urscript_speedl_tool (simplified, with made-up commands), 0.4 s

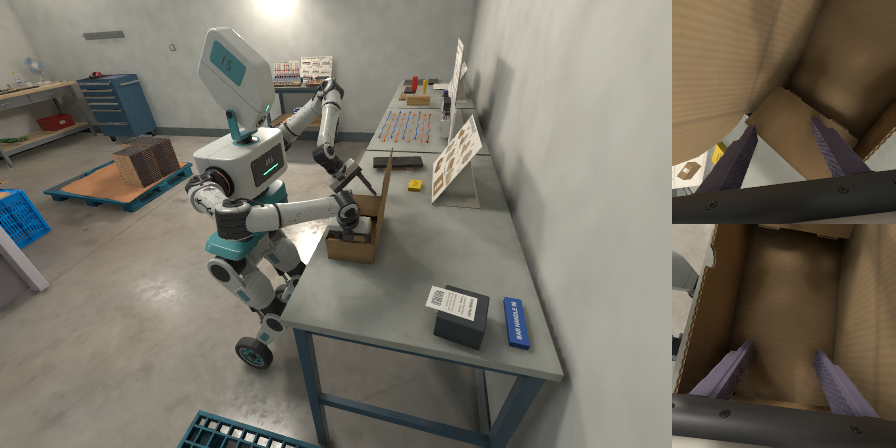R 25 681 852, 11 91 41, 97 0 -25, 84. L 77 608 1044, 56 82 13, -76 57 -31, 75. Base. Camera 699, -4 57 82, 100 6 0

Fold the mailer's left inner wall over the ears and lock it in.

right: speedl(in_tool([0.000, 0.000, 0.000, 0.00, 0.00, 0.00]), a=5)
right: rq_move(88)
left: speedl(in_tool([-0.005, -0.012, 0.009, -0.17, 0.65, 0.12]), a=5)
left: rq_move(107)
set_base([0.000, 0.000, 0.000])
